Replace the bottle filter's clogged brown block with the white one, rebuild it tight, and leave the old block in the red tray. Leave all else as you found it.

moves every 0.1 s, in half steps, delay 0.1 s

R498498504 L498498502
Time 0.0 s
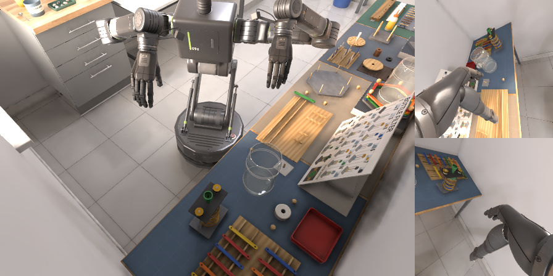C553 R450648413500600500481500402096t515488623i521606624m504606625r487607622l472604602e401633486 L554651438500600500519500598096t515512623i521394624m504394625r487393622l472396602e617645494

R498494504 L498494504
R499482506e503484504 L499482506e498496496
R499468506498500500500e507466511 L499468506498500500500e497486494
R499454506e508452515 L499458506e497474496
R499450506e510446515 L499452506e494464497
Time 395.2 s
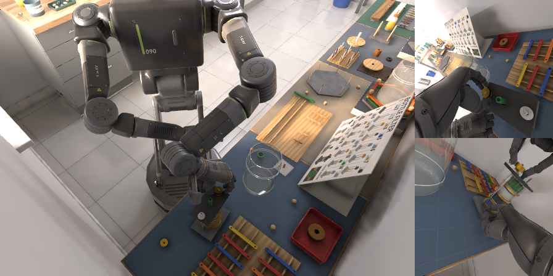C553 R492721357505598481523480405000t532578595i529610621m506540564r490537559l478537554e413643382 L504682338500600500406499465029t515475624i524431625m507431625r490460563l479461558e530615386

Lr500500502
Lr500500502
Lr500500502
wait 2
L502496501
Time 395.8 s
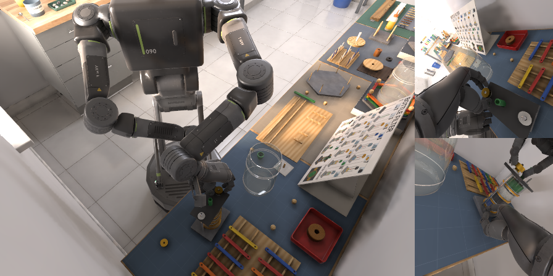C553 R492721357505598481523480405000t532578595i529610621m506540564r490537559l478537554e413643382 L504682338500600500407499464029t515475624i524431625m507431625r490460566l479461559e529615386

Ri499491504
hold
hold
Ri499491503
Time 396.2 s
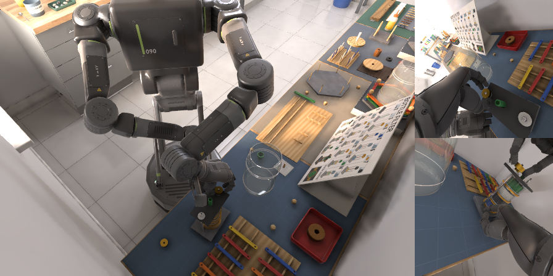C553 R492721357505598481523480405000t532578595i529610622m506540564r490537559l478537554e413643382 L504681338500600500407499464029t515475624i524431625m507431625r490460566l479461559e529615386

hold
Lt500496500i499504500m500505500
hold
Ri499493502 L499498502500502500500i500504500m500505500
Lt500499500i500499500m500500499
L499498502500524500500t500495499i500501500m500502499r500500499l500500499
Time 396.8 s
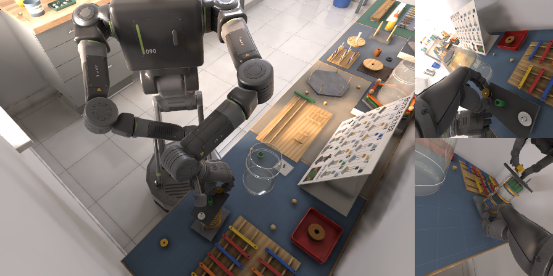C553 R492721357505598481523480405000t532578595i529610622m506540564r490537559l478537554e413643382 L504682338499600500407499464022t516473624i524435625m507436625r490460566l479461559e529615386

Ri499492502 L499498502500560500500t501488497i499504499m499504498r500500497l500500497e531478506
L501498502500590500500t500492498i499503499m499503499l501500497
L502498501500602500500t499495498r500500497
L501498502500606500500t499494498i500502499m500502499r500500497l501499498e568464525
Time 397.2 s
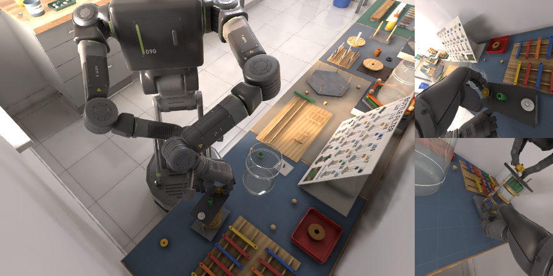C553 R492721357505598481523480405000t532578595i529610621m506540564r490537559l478537554e413644382 L504682338499600500400499507019t517471624i523436625m506437624r490460563l479461557e538610388

L501498502498606499500t499492498i500503499m500503499l501499498
L499498502498604499500t499490497i500504499r500500497l500500498
L500498500500604500500t499488497m500504499r500500497l500500498e574478541
L500498500500604500500t499487496i499505498m500505498l500500498
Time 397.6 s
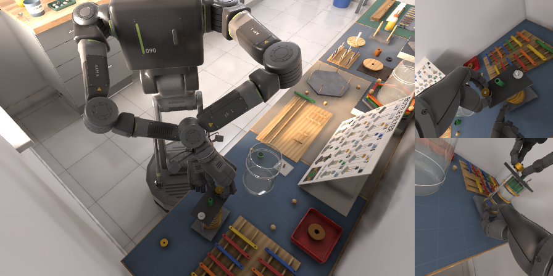C553 R492721357505598481523480405000t532578595i529610621m506540564r490537559l478537554e413643382 L504682338500600500430500572019t517470623i524436625m506437624r490460560l479460554e552604395

Ri499491503 L500498500500606500500r500499497l500499498e575486552
L499498502500606500500t499487497i499507499m500507498e567484551
L500498500499606502500i499507499l500499499
L500498500499582502500r499499499l500499499
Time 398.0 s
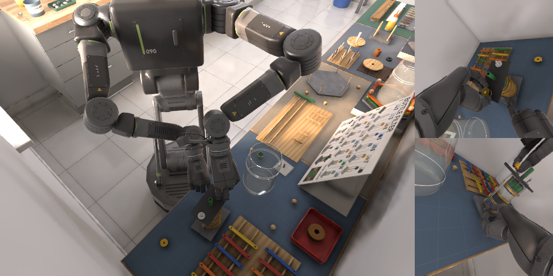C553 R492721357505598481523480405000t532578595i529610621m506540564r490537559l478537554e413644382 L504682338501600500496500600018t516469623i523436625m506437624r490459557l479459552e565601404

Ri499491504 L498498499498544501500t499487496
L498498499
Lr500498499
Ri499492503
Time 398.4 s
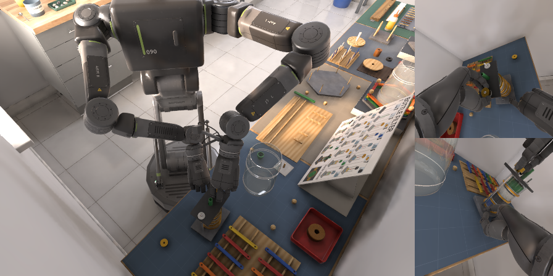C553 R492721357505598481523480405000t532578595i529610622m506540564r490537559l478537554e413644382 L504682338500600499525501597018t516469624i523436625m506437625r490458556l478459551e567601407

Lt499490497i499505498m500505498r500499500
Ri499493502 L498498499502498501500t500497499i500502499m500502499r500501500
L498498499502492501500t500501500i500499500m500499500
L498498501500458500500t500501500i500499500m500499500r500501500e485506486
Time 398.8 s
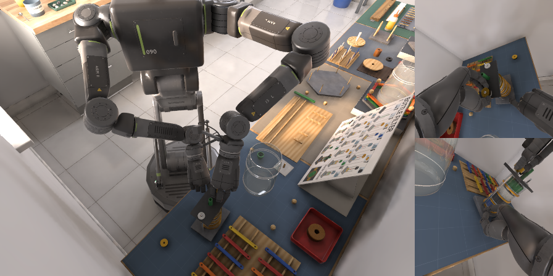C553 R492721357505598481523480405000t532578595i529610621m506540564r490537559l478537554e413644382 L504682338500600500523500597020t516471624i523436625m506436625r490458556l478459551e567601406

Ri498491503 L498500501500422500500t500501500i500498500m500498500
L498498501500402500500t500502500i500497500m500498500e449510457
L498498501501396498500t500503500i500497500m500497500
L498496499499396498500i500498500r500500501l500500501
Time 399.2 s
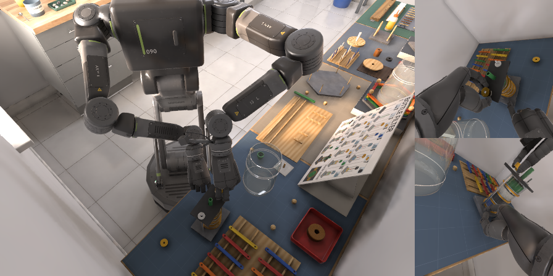C553 R492721357505598481523480405000t532578595i529610621m506540564r490537559l478537554e413644382 L505682338499600500463500593025t516473624i524432625m506433625r490458556l478459551e559603399

L498498499501396498500r500501502l501502503e426518451
L498498501500396500500t500501500r500501506l500502505
Ri499490502 L498496501500394500500r500501505l500501503e420522459
L498498501501394498500m501499500l500500502
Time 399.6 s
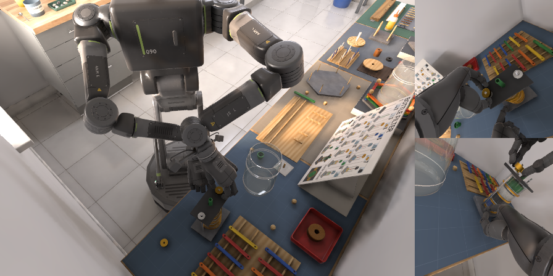C553 R492721357505598481523480405000t532578595i529610621m506540564r490537559l478537554e413644382 L505682338499600499411499545028t516474624i524432625m506432625r490459561l478461555e544608391

L498498501501398498500t500501500r500500502l501500502
Ri499490503 L497498503502398501500r500500502e430520477
Ri499491503 L498498501500402500500r500500502e434508482
L498496499500436500500r500500502l500500502
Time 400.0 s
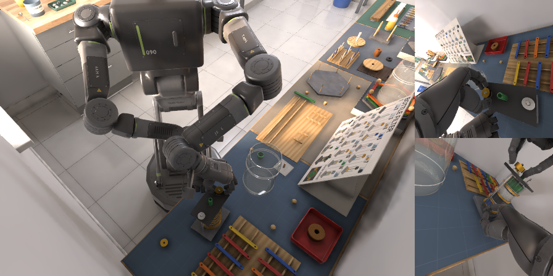C553 R492721357505598481523480405000t532578595i529609621m506540564r490537559l478537554e413643382 L504681338500600500403500476029t515475624i524431625m507431625r490460564l479461557e531611386

Ri498491503 Lr500500502
Lr500500502l500500502
Ri498490504
hold
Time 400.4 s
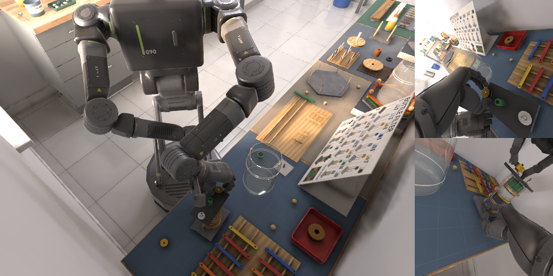C553 R492721357505598481523480405000t532578595i528610621m506540564r490537559l478537554e413644382 L504682338499600500406499465029t515475624i524431625m507431625r490460566l478461559e529612386

Ri499489504 L499498502t500497500i500503500m500505500
Ri499490503
L499498502498502499500i500503500
Ri499491503 L501498502t499497500i500504500m500503500
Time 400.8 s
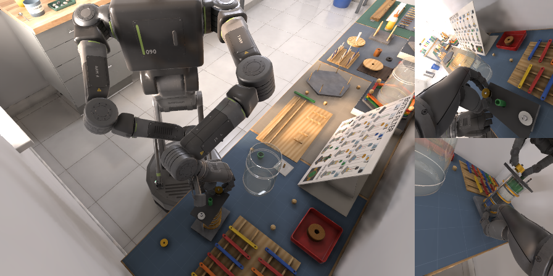C553 R492721357505598481523480405000t532578595i529609622m506540564r490537559l478537554e413644382 L504682338499600500406499466023t516473624i524434625m507435625r490460566l479461559e529612386

L501498502500524500500t500498500i500501500m500501500
L501498502500564500500t500491498i500502499m499503498r500500498l500500498
L499498502501596498500t501485496i499504498m499506497r500500497l501500497e550468514
L501498502501608498500t500485495i499505498
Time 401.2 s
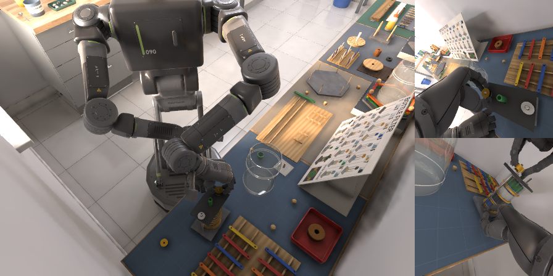C553 R492721357505598481523480405000t532578595i529609622m506540564r490537559l478537554e413644382 L504682338500600500400500502020t516471624i523437624m506437624r490460564l479461558e535609387

L501498502500610500500t500485496i499506499m500507498r500500497l501499497e569460527
Ri499491503 L501498502500610500500r500500497
L501498502500610500500t499486496l500500498
L501498502500610500500r500500497l500500498e581476547
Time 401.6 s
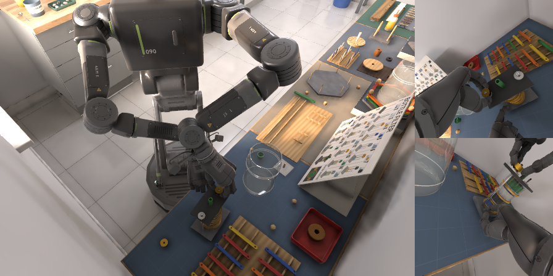C553 R492721357505598481523480405000t532578595i529609622m506540564r490537559l478537554e413643382 L504682338500600500429500571018t516470624i523437625m506437625r490460561l479460555e549603393

L501498502500612500500l500500498
L499500502500612500500e575484553
Ri499492502 L499500504500608500500r500499497l500499498
L499500504500604500500e547478542
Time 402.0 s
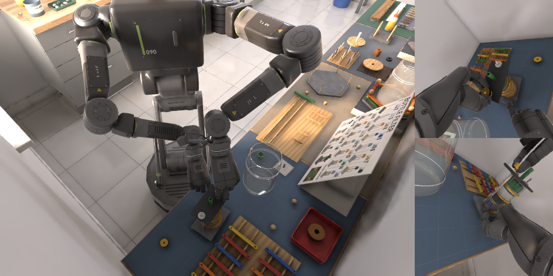C553 R492721357505598481523480405000t532578595i529609622m506540564r490537559l478537554e413643382 L504682338500600500497500600018t516470624i523436625m506437625r490459558l479460553e563599403

L499500502499588502500
L499498502499554502500
Ri499492503 Lt499487496i499507498m500508497r499499499l500499499
hold
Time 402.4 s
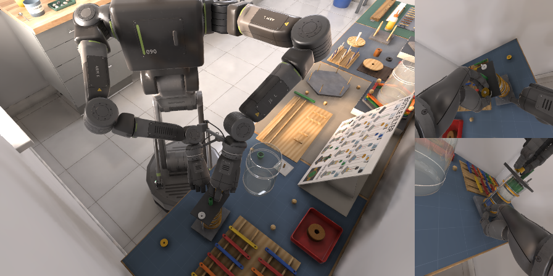C553 R492721357505598481523480405000t532578595i529610621m506540564r490537559l478537554e413644382 L504682338500600499538501593018t516470624i523436625m506437625r490458556l478458551e566596406

hold
Lt499492498i499505499m500505498
Lt500498500i500501500m500501500e502508501
Ri498492503 Lt500501500i500499500m500499500e504514501
L499498502t500501500i500499500m500499500
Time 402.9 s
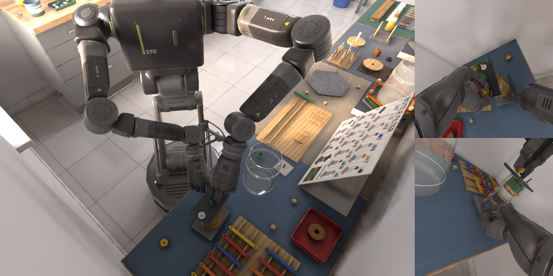C553 R492721357505598481523480405000t532578595i529610621m506540564r490537559l478537554e413644382 L504682338500600499538501593020t515471624i524436625m506436625r490458556l478458551e567597407

L499488502t500502500i500498500m500498500e503502503
L498474501t500503500i500498500m500498500e503490505
L498448499t500507500i500493499m500493499r500500502l500501501e504476509
L493432496500498500500t500508501i500492500m500492500r500502506l501503503
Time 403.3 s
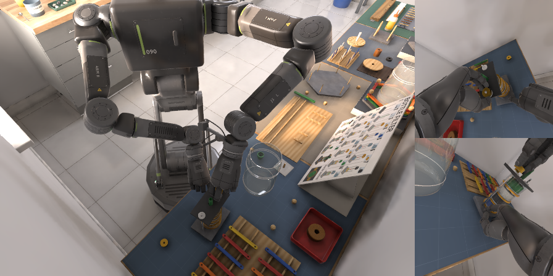C553 R493721357505598481523480405000t532578595i528610622m506540564r490537559l478537554e413644382 L505678339500600500537500593025t515473624i524433625m506433626r490458556l478458551e568595408

Ri499492502 L468442481500490500500t500506500i500494500r500500505l501502506
L438464462500482500500r500501503l500501504
Ri500492502 L415490448501476498500t500502500r500500502l500500502
L408506442501474498500r500500502l500500502e405506431
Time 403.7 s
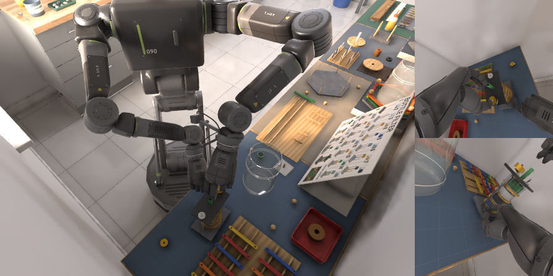C553 R492721357505598481523480405000t532578595i528610621m506540564r490537559l478537554e413644382 L497669334499600500529500596039t515480624i524426625m506425626r490459561l478460556e559592401

L406516441500472500500r500500502e398512435
L410524442498472499500r500500502e395522442
Ri499492503 L422544452498476499500r500500502l501500502e402542450
L432566459498480499500r500500502
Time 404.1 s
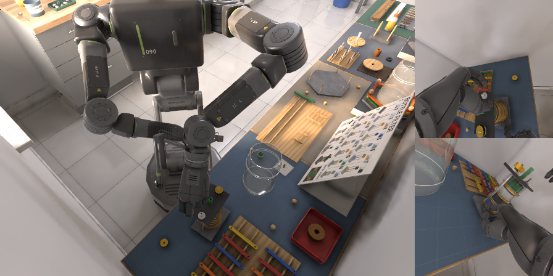C553 R492721357505598481523480405000t532578595i529610621m506540564r490537559l478537554e413644382 L479673322500600500511500599040t515481624i524426625m506425626r490459564l478460558e539597389

L442582463498482501500r500500502e425584471
L449590467498484499500
Ri498492503 L455596473498486499500
L457596474498488499500
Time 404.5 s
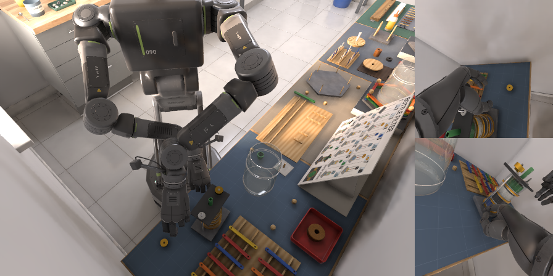C553 R492721357505598481523480405000t532578595i529610621m506540564r490537559l478537554e413644382 L468690314500600501499499600040t515481624i524426625m506425626r490459566l479460559e523613385

L461598477498488499500
Ri499492503 L465590478498490499500
L475570485498492499500e439578519
L486546490e462562519
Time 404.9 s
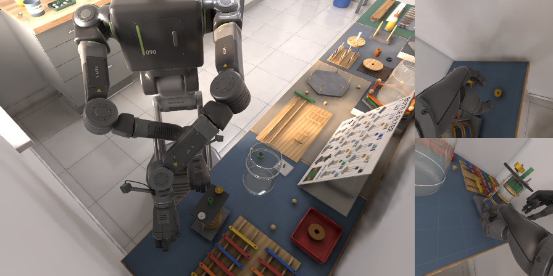C553 R492721357505598481523480405000t532578595i529610621m506540564r490537559l478537554e413644382 L460708310500600500491500600040t515481624i524426625m506425626r490459566l479460559e508629386

L497524495
hold
hold
hold
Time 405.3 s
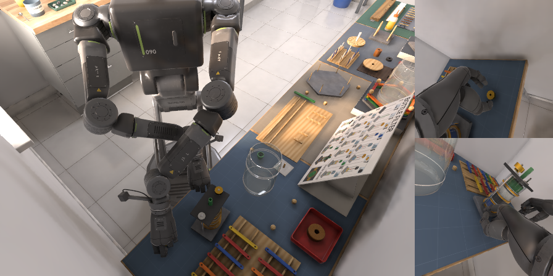C553 R492721357505598481523480405000t532578595i529610621m506540564r490537559l478537554e413644382 L458713309500600500490500599040t515481624i524426625m506425626r490459566l479460559e505634388

hold
Ri499492502 L502512501
L502526501e489532511
L499534502e483538516
L501530502e484532514
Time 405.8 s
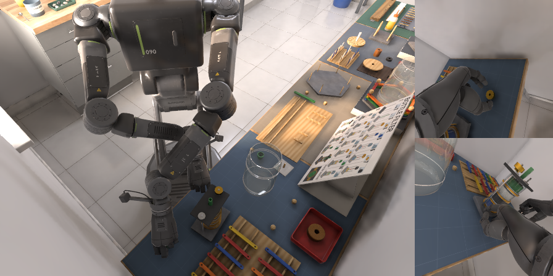C553 R492721357505598481523480405000t532578595i529610621m506540564r490537559l478537554e413644382 L459717308500600500490500599040t515481624i524426625m506425626r490459566l479460559e503638389

Ri499491503 L499516502
hold
hold
hold
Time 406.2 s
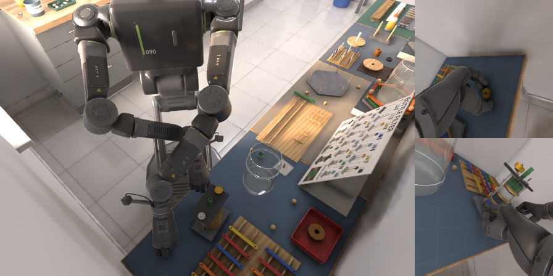C553 R492721357505598481523480405000t532578595i529610621m506540564r490537559l478537554e413644382 L459720309500600500490500600040t515481624i524426625m506425626r490459566l479460559e502640390

Lt500494500i500505500m500506500
Lt500489500i500511500m500512500
Lt500488500i500511500m500512500
L499498502500498500500t500496499i500501500m500502499
Lt500492498i499503499m500503498r500500498l500500498
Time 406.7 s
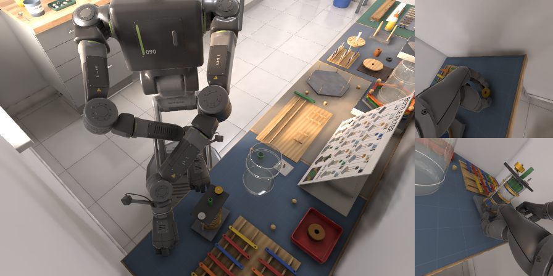C553 R492721357505598481523480405000t532578595i529610621m506540564r490537559l478537554e413644382 L459720309500600500490500599021t515472625i524435625m506436626r490459566l479460559e502640390

L499498502500502500500t501489497i499505499m500504498r500500497
Ri500491504 L502498501499502502500i499506499l501500497
L502498501499498502500r500500497
L502498501500498500500t501490497i499506498m500505498r500500497l501499498
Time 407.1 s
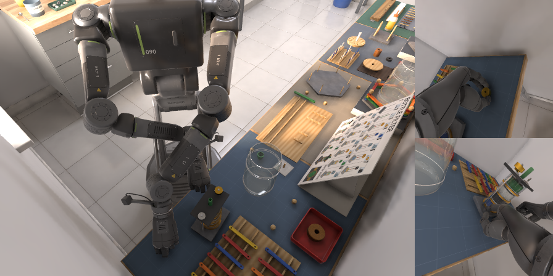C553 R492721357505598481523480405000t532578595i529610622m506540564r490537559l478537554e413644382 L459720308500600500489500599019t515469624i523435625m506436625r490459562l479460556e502640390

Ri500492503 L499496502500502500500l500500498
L499486502500502500500r500500497l500500498
L501472502500498500500
Ri499493502 L505450504500494500500r500499497l500499498
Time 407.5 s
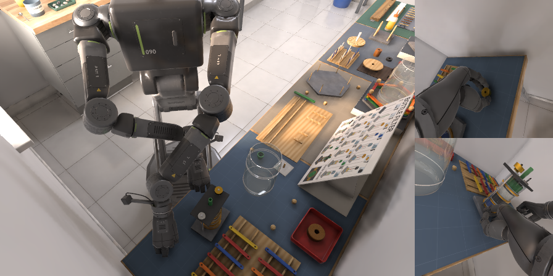C553 R492721357505598481523480405000t532578595i529610622m506540564r490537559l478537554e413644382 L459717309500600500489500599018t515469624i523436625m506436625r490460559l479460554e504639390

L511432505500488500500
L523416506500478500500
Ri499492502 L532414511500468500500r500499498l500499498
Ri499491502 L536412512500464500500
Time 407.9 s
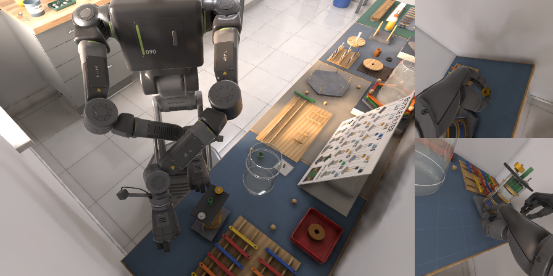C553 R492721357505598481523480405000t532578595i529610621m506540564r490537559l478537554e413644382 L463703310500600499476501597018t515469624i523436625m506436625r490459557l478459552e512631387

L536414514502462501500
L536416514502462501500
Ri499490503 L536418512502462501500
L536424512501462498500
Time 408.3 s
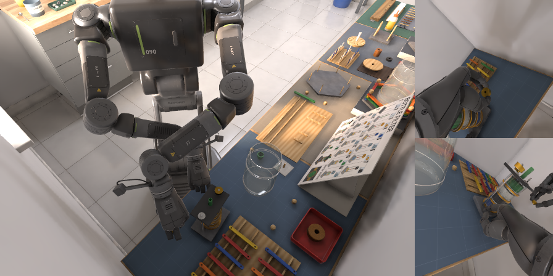C553 R492721357505598481523480405000t532578595i529610621m506540564r490537559l478537554e413644382 L470686312499600499452500587018t515469624i523436625m506436625r490458556l478458551e518623385

L536430512501462498500e507462496
Ri499489504 L536442514500462500500e505466495
L536454512502462501500
L536466514502462501500
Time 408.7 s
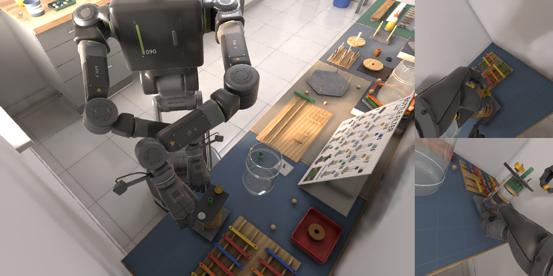C553 R492721357505598481523480405000t532578595i529610621m506540564r490537559l478537554e413644382 L477674314499600499430500572018t515469624i523436625m506436625r490458556l478458551e520617384

Ri500490503 L536476512501462498500
L536486512501462498500
L534490511500462500500
Ri499491503 L534492511500464500500
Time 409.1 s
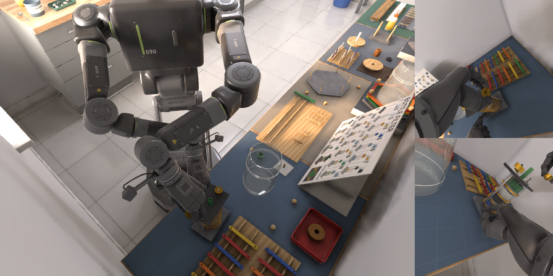C553 R492721357505598481523480405000t532578595i529609621m506540564r490537559l478537554e413644382 L484671316500600499414500551018t515469624i523436625m506436625r490458556l478458551e520616384

L536496512500464500500
L532498511500468500500
L525500509500474500500
L513498506500484500500
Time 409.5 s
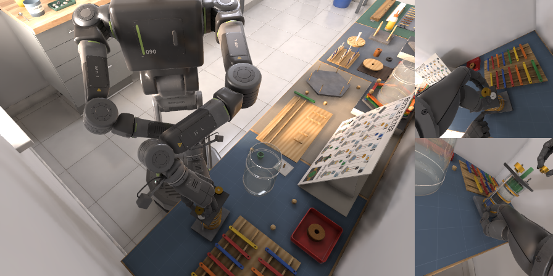C553 R492721357505598481523480405000t532578595i529610621m506540564r490537559l478537554e413644382 L491671318500600499405500531018t515469624i523436625m506436625r490458556l478458551e520617385

L503498503
Ri500491503
L499498502
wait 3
L499508502
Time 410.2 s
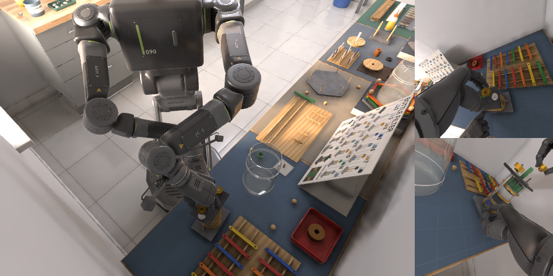C553 R492721357505598481523480405000t532578595i529610621m506540564r490537559l478537554e413644382 L491671318500600499404500528018t515469624i523436625m506436625r490458556l478458551e520617385

L497518503
L497526503
L497526503e492506498
Ri499492503 L498522501e496504501
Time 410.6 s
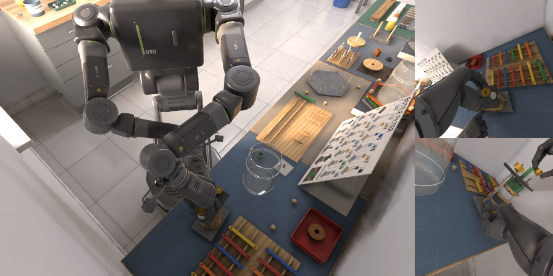C553 R492721357505598481523480405000t532578595i529610621m506540564r490537559l478537554e413644382 L491676319500600499404500528018t515469624i523436625m506436625r490458556l478458551e519620385

L498514501
L499514502
L499514502
L499514502
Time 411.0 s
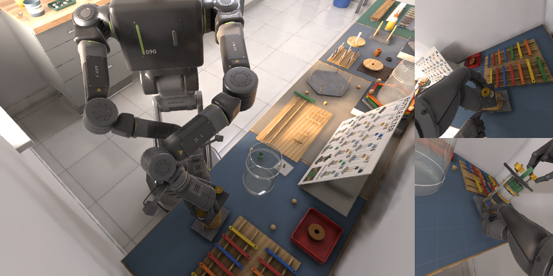C553 R492721357505598481523480405000t532578595i529610622m506540564r490537559l478537554e413644382 L491679319500600499404500528018t515469624i523436625m506436625r490458556l478458551e519621385

L499512502
hold
hold
L499498502
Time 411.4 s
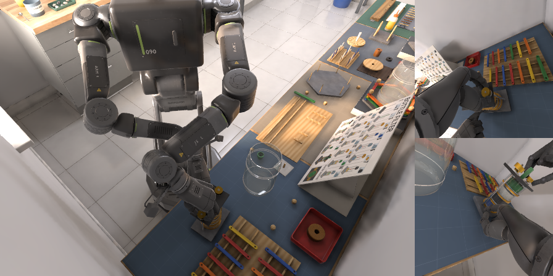C553 R492721357505598481523480405000t532578595i529610621m506540564r490537559l478537554e413644382 L491681319500600499404500528018t515469624i523435625m506436625r490458556l478458551e518622385

hold
Ri500491502
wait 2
L500500500500540500500t500486496i500507498m500507498r499499500
Ri499491503 L500500500500580500500t500485496
L501498502500604500500i499507498e605484518
L501500502500604500500t501485495
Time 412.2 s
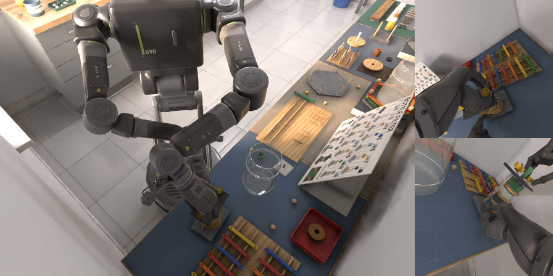C553 R492721357505598481523480405000t532578595i529610621m506540564r490537559l478537554e413644382 L491681319500600499425500566018t515469624i524436625m506436625r490457556l478458551e531620387

L499500502500604500500
L499500502500604500500e586490534
L499500502502606501500
L499500502502604501500
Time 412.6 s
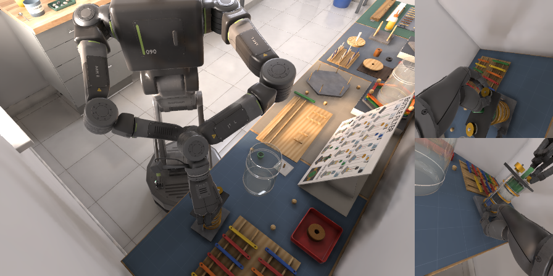C553 R492721357505598481523480405000t532578595i529610621m506540564r490537559l478537554e413644382 L491681319500600500487500599018t515469624i524436625m506436625r489457556l478458551e548618393

L498500501500596500500e545488525
L498500501499584502500
Ri500490504 L498500501499578502500e514492508
L498500501499574502500t502485496m499508497
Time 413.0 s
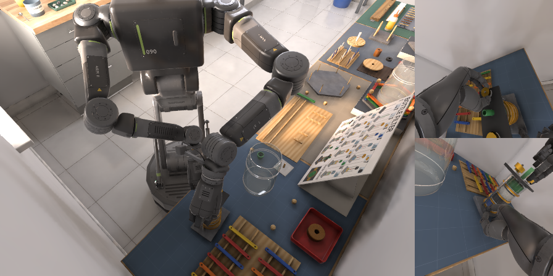C553 R492721357505598481523480405000t532578595i528610621m506540564r490537559l478537554e413644382 L491681319500600500547500588018t515469623i524436625m506436625r489457556l478458551e555616397

L498500501500572500500
L498500501500576500500
Ri500491503 L496498501500580500500e462554488
L498498501500586500500
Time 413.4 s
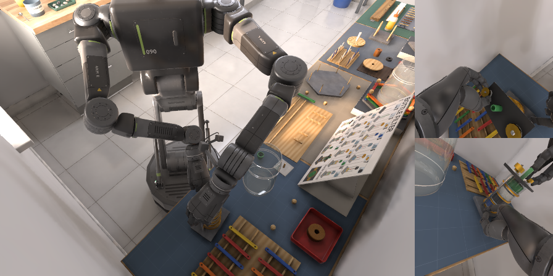C553 R492721357505598481523480405000t532578595i529610622m506540564r490537559l478537554e413644382 L491681318500600500588500548018t516469624i523436625m505437625r489457556l478458551e551623396

L497500503500584500500
Ri500492502 L497500503498582499500
L497500503498570499500
L497498503501544498500
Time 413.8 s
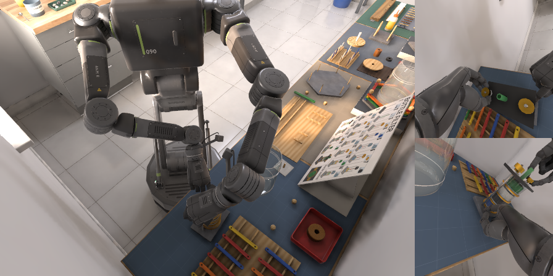C553 R492721357505598481523480405000t532578595i529610621m506540564r490537559l478537554e413644382 L491681318499600500600501503017t516469624i523436625m505437625r489457556l478458551e536626389

L497498503501518498500
Lt500485495
hold
hold
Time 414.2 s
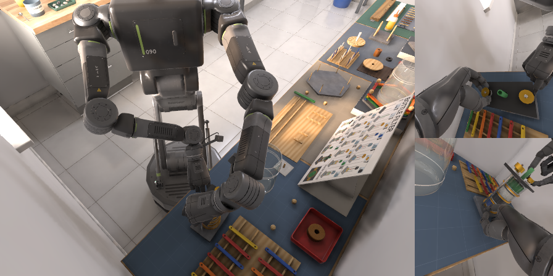C553 R492721357505598481523480405000t532578595i529610621m506540564r490537559l478537554e413644382 L491681319499600500600501495017t515469624i523436625m505437625r489457556l478458551e532625388

Lt500487496i500506499m501506498
Ri499492503 L499500502499494498500t500494498i500503499m500502499
L502500501499466498500t500501500i500499500m499500500
L501500502501438498500m499499500
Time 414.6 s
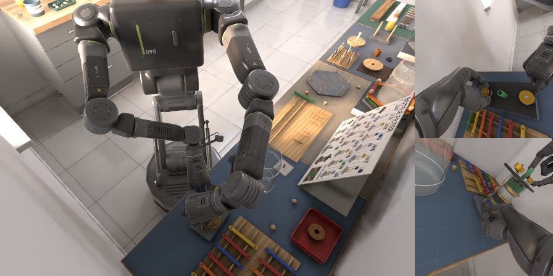C553 R492721357505598481523480405000t532578595i529610621m506540564r490537559l478537554e413644382 L490681318500600500600500503019t515470624i524436625m505437625r489457556l478458551e536626389

Ri499491503 L501500502500422500500t501501500i499497500m500498500
L501500502500418500500t501502500i500497500m500498500e578490534
L500498500498418499500t501503500i500497500m500498500
L498496501500420500500m500498500
